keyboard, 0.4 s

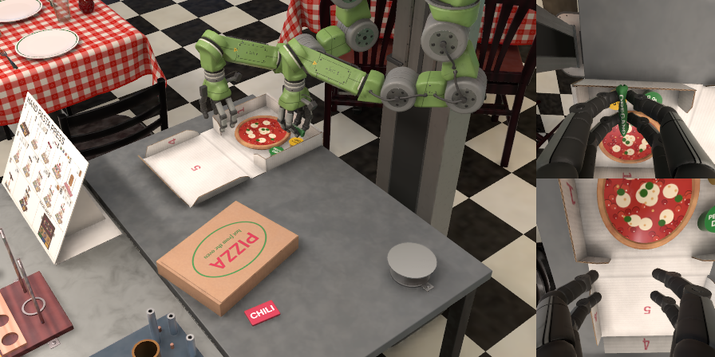R -188 1146 1696, 0 100 0, 60 0 -80, 75, tips 18 -45 147, 18 45 147, -18 45 147, -18 -45 147. L 45 1152 1639, 0 100 -1, -79 -1 -61, 2, tips 19 6 148, 18 -12 148, -18 -10 148, -18 9 148. Base. Camera 1241, -2 63 77, 100 3 0

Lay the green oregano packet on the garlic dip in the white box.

R> a1 L> a1 f39 w22 e1 x2
